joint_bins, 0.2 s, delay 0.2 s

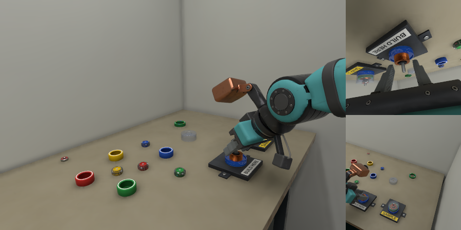R joints 38 -32 143 0 25 -1, 384 -252 51, 54 -42 -72, 61 79 -1, 43. Base. Camera 288 268 300, 46 -84 -28, -88 -46 -4

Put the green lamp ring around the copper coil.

137 146 117 168 126 73 109 128 128 128
